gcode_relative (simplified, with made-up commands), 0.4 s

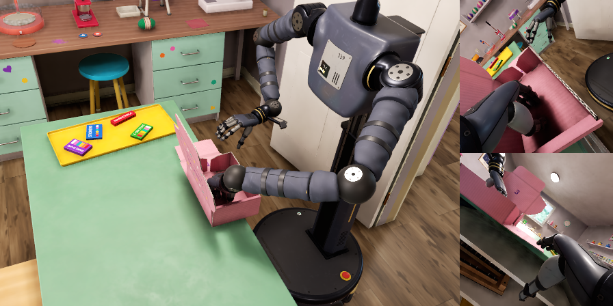R 346 -196 844, 66 13 -74, 73 14 67, 96, tips 15 -12 123, 21 106 124, 4 106 125, -12 107 122, -28 104 102. L 502 91 867, 1 1 -100, 10 100 1, 35, tips 15 -22 124, 21 -72 125, 4 -72 125, -13 -73 121, -27 -74 109. Base. Camera 943 916 1853, -36 -67 -64, -91 42 7

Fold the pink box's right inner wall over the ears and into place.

T1 G91 G1 X0.3 Y0.2 Z-6.3 A0.2 B-0.6 C0.0 S96.0
T2 G91 G1 X0.0 Y0.0 Z0.0 A0.0 B0.0 C0.0 S39.3
T2 M100 (index) 1.1 0.2 -0.3
